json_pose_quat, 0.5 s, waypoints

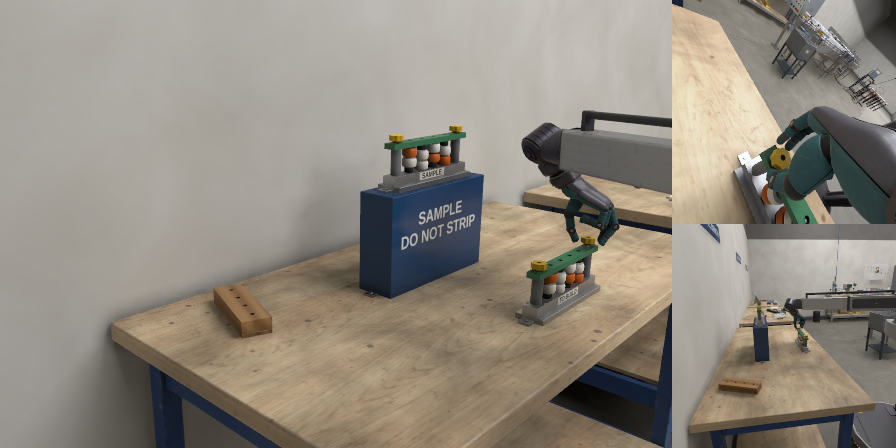R 707 -295 120, 0 0 -100, -76 -65 0, 38, tips 16 20 122, 24 73 123, 6 74 123, -8 29 72, -18 31 64. Base. Camera -78 921 526, 79 -55 -27, -58 -82 0
{"arm": {"position": [0.707, -0.295, 0.120], "rotation": [0.001, 0.908, -0.419, 0.003], "gripper": 0.038, "thumb": [0.016, 0.020, 0.122], "index": [0.024, 0.073, 0.123], "middle": [0.006, 0.074, 0.123], "ring": [-0.008, 0.029, 0.072], "little": [-0.018, 0.031, 0.064]}, "base": [0.000, 0.000, 0.000]}

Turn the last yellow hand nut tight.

{"arm": {"position": [0.707, -0.291, 0.122], "rotation": [0.001, 1.000, 0.028, 0.003], "thumb": [0.015, 0.021, 0.122], "index": [0.023, 0.074, 0.123], "ring": [-0.008, 0.030, 0.077], "little": [-0.018, 0.032, 0.068]}}
